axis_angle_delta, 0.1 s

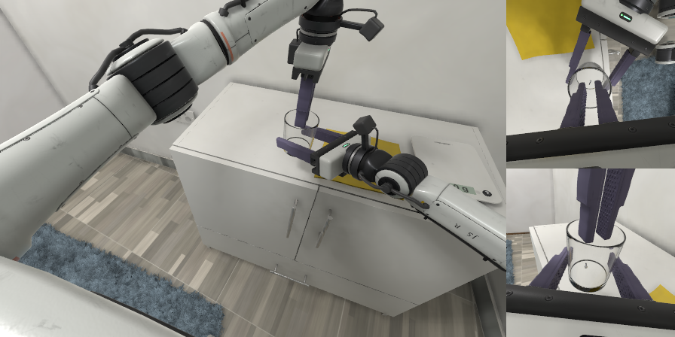R 607 93 836, 52 80 -29, 84 -54 0, 74. L 598 80 899, 0 0 -100, -100 0 0, 17. Camera 145 28 1206, 64 24 -73, 35 -94 0

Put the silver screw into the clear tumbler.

right position: 0.2 0.5 -1.9; rotation: 0.39 -0.92 0.06 0.1; gripper: 6.4
left position: -0.2 0.9 3.9; rotation: 1.00 -0.06 0.06 0.1
